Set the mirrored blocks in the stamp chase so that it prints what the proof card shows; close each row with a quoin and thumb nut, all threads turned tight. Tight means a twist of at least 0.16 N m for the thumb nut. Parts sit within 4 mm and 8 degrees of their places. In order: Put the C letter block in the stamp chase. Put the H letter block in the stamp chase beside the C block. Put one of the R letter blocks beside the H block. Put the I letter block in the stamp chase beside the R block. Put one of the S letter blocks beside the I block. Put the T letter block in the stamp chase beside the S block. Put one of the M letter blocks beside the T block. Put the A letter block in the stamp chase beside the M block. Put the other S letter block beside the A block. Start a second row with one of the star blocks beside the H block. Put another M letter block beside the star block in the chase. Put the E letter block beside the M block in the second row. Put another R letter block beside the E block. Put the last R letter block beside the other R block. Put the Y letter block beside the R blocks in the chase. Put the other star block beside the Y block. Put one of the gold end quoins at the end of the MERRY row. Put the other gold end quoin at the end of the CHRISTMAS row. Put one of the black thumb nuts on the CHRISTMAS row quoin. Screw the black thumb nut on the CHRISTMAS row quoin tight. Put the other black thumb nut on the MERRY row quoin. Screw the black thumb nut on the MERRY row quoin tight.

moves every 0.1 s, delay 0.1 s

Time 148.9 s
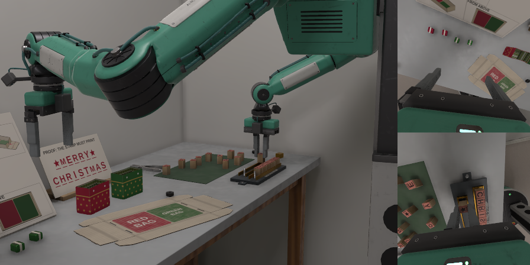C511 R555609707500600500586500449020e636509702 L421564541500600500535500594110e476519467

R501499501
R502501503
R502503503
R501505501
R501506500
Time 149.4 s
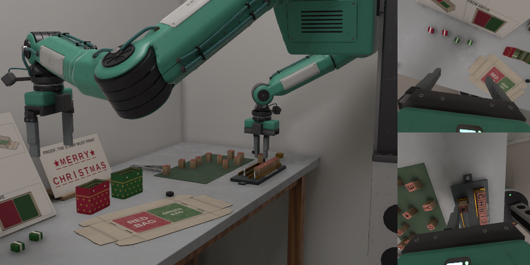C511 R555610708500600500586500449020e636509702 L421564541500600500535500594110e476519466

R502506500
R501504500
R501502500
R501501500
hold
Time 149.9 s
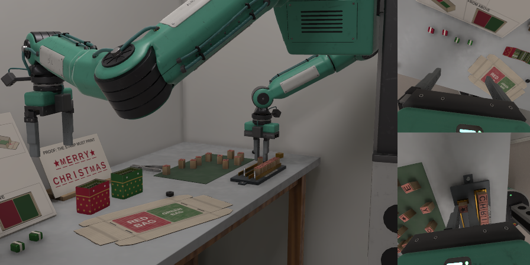C511 R555612708500600500586500449020e636511701 L421564541500600500535500594110e476519466

hold
hold
R501499500501500500510
R501499500501500500508
hold
hold
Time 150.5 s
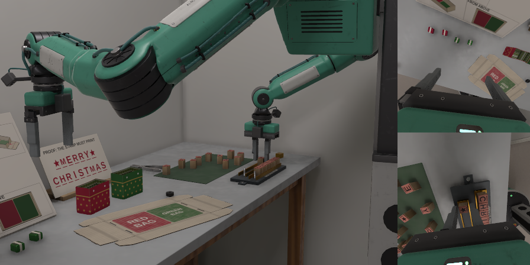C511 R555613708500600500586500449028e636511701 L421564541500600500535500594110e476519466

R501497499
R501492499
R497487499500497500500
R489484499500491500500
R476485501500482500503
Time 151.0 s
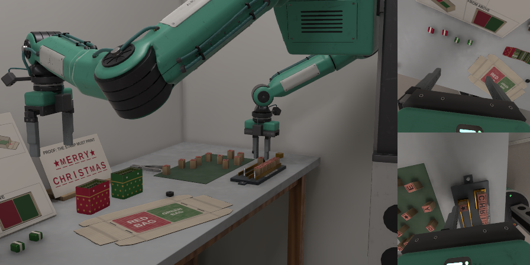C511 R555610708500600500587500451028e636509702 L421564541500600500535500594110e476519467

R462490502500471500500
R451495503500463500500
R445498503500459499500
R442499503500457500500
R441498502500456500500
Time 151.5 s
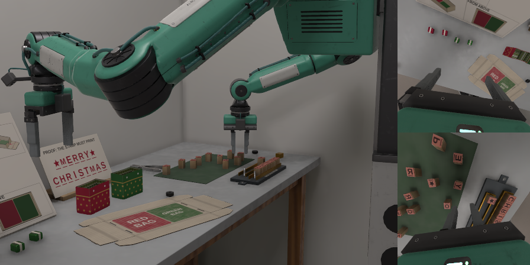C511 R534606710500600500600500503031e620516705 L421564541500600500535500594110e476519467

R442498502500456500500
R442500503500455500500
R444502503500457500500
R447503502501460501500
R456504502501466501500
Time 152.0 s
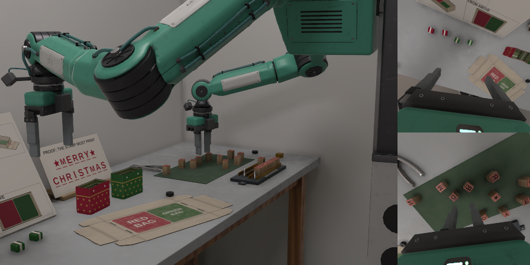C511 R502607712501600499566500575031e591525703 L421564541500600500535500594110e476519466

R469503501500475501500
R483502500500486500500
R494500500
hold
R501499500500500501500
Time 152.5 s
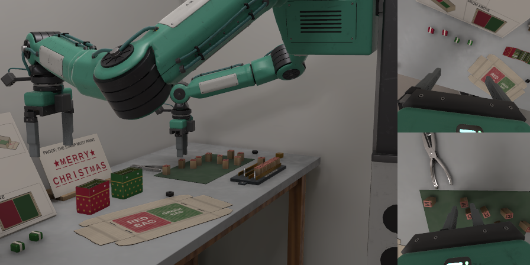C511 R487609713501600500533500595031e575526700 L421564541500600500535500594110e476519466

R501499500
hold
R502501500
R502504500
R502508500500501500500
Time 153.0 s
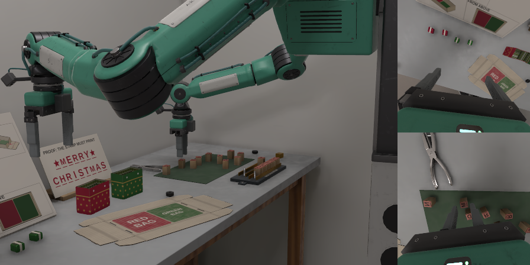C511 R487609713500600500533500595031e576526700 L421564541500600500535500594110e476519466

R502512499
R501513499
R501511499
R501506499500500500469
hold
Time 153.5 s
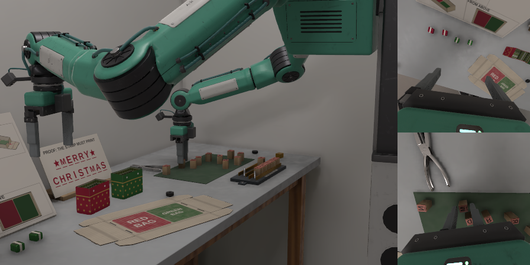C511 R487615713500600500533500594031e574529698 L421564541500600500535500594110e476519466

hold
hold
R500496500
R501490500
R501481500
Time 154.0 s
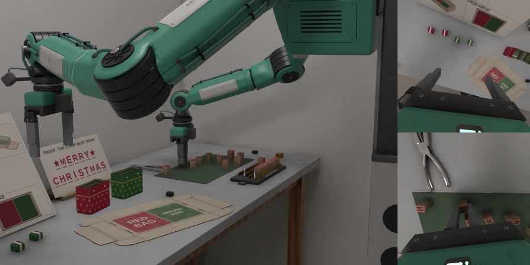C511 R487615713500600500533500594020e574529698 L421564541500600500535500594110e476519466

R503474499500501500500
R509474498500507500500
R521479496500516500500e522492511
R534487494500525500500
R546494493500534500500
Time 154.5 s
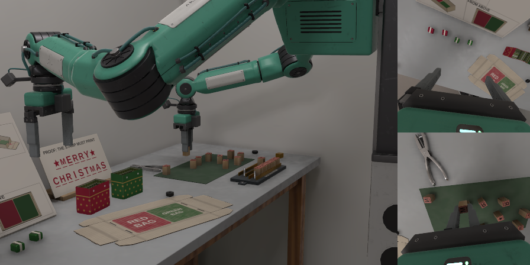C511 R493603712500600500548500588020e581525702 L421564541500600500535500594110e476519466

R553498492500540500500
R556499492500543500500
R556500491499544500500
R556500491499544500500
R556500491500544500500
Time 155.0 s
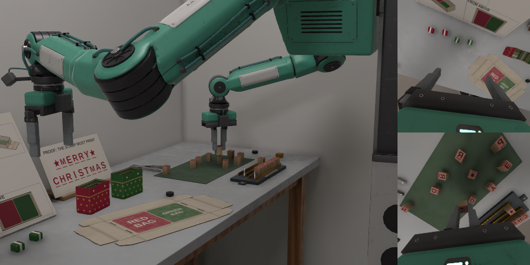C511 R522603708500600500595500530020e608521705 L421564541500600500535500594110e476519466

R556500491500543500500
R552501491500540500500
R547502492500536500500
R535506494500528500500e523487497
R521510497500517500500
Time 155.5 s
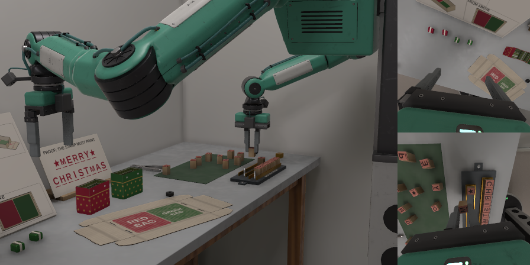C511 R549604703500600500591500459020e632510704 L421564541500600500535500594110e476519466

R509511498500508500500
R503510499
R501506499
hold
R501499499
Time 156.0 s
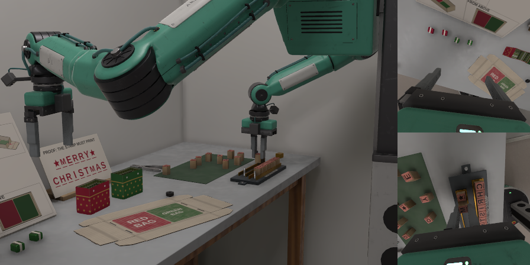C511 R552609703500600500586500449020e635511702 L421564541500600500535500594110e476519467

R501499499
hold
R501500500
R501501501
R501503501
R502505501
R502506501
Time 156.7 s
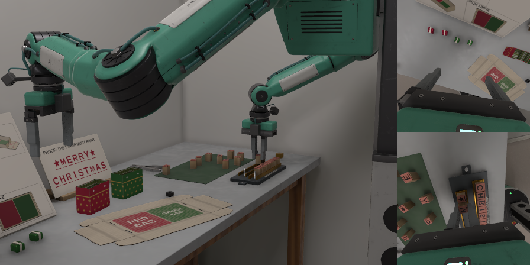C511 R553610703500600500586500449020e635511701 L421564541500600500535500594110e476519466

R501506500
R501506500
R501504500
hold
hold
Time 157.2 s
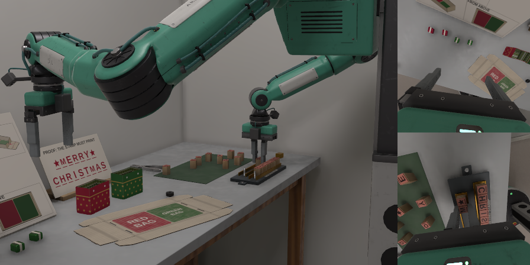C511 R553613704500600500586500449020e635513700 L421564541500600500535500594110e476519466

hold
R501500500500500500510
R501500500500500500508
R501499499
hold
R501496499
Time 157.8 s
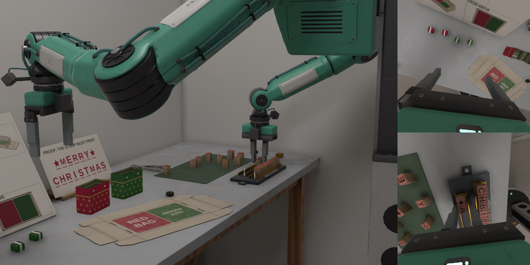C511 R553613704500600500586500449028e635513700 L421564541500600500535500594110e476519466

R501491499
R499486502500499500500
R497482508500498500500
R493484518500497500503
R489490530500496500500
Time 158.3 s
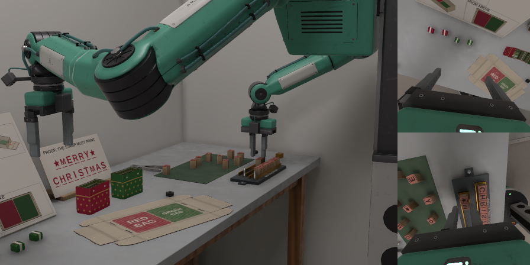C511 R552607706500600500587500451028e635510702 L421564541500600500535500594110e476519466

R486496539500495500500
R484499544500494500500
R484502544500494500500
R484504542500494500500
R487505535501495500500
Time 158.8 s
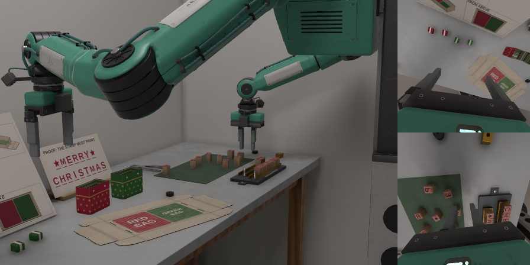C511 R544607728500600499592500460031e626511705 L421564541500600500535500594110e476519466

R491504525501496500500
R496502514
hold
R500499500
hold
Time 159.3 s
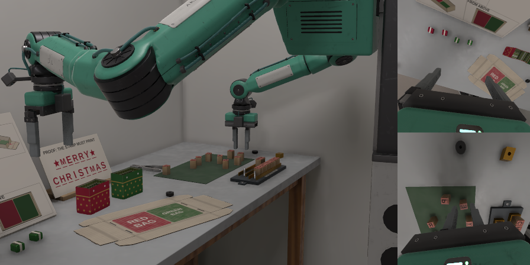C511 R540609738500600500593500464031e619516706 L421564541500600500535500594110e476519466

hold
R500502499
R500505499500499500500
R500509499
R501511499
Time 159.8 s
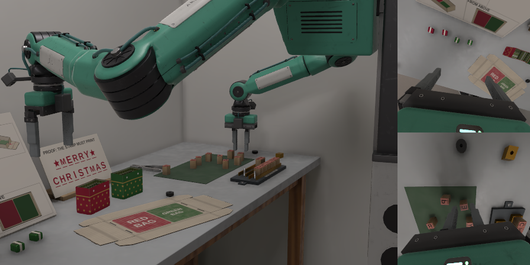C511 R540611738500600500594500465031e618517705 L421564541500600500535500594110e476519466

R501510499
R501507499500500500469
R501503499
hold
hold
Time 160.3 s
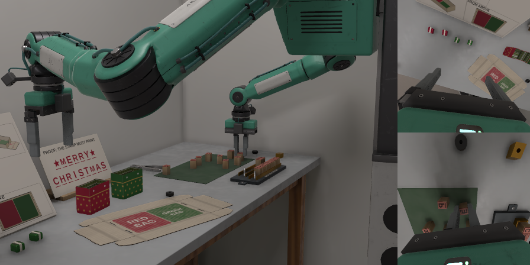C511 R540615738501600500594499465020e617520704 L421564541500600500535500594110e476519466

R500498499
R500493499
R500486499
R501479499
R501474498500499501500
R502476496500493500500
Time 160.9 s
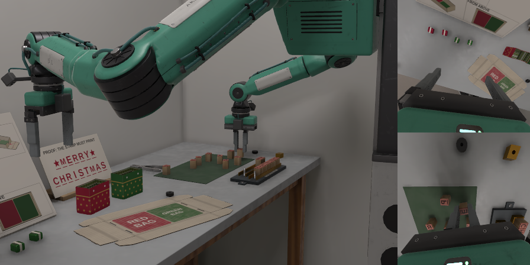C511 R540610738500600500594500465020e618517705 L421564541500600500535500594110e476519466

R503482492500485500500
R504491487500474500500
R505496483500464500500
R506499480500458500500e503485507
R506499479500456500500
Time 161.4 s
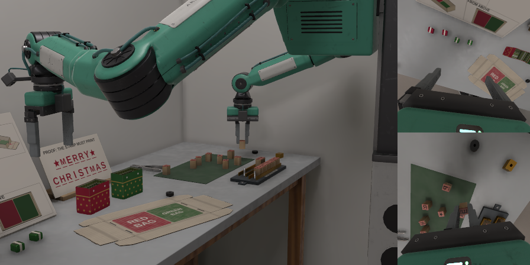C511 R541603733500600500600500502020e623509708 L421564541500600500535500594110e476519466

R505499478500455500500
R506499478500455500500
R506498478500455500500
R506499478500455499500
R506499478500455499500
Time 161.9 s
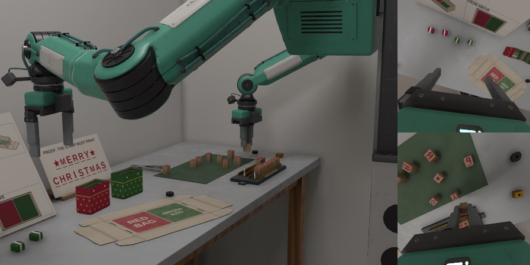C511 R544603722500600500566500575020e624501712 L421564541500600500535500594110e476519466

R506499479500455500500
R506499479500455500500
R506499478500455500500
R506499478500455500500
R506499479500455500500
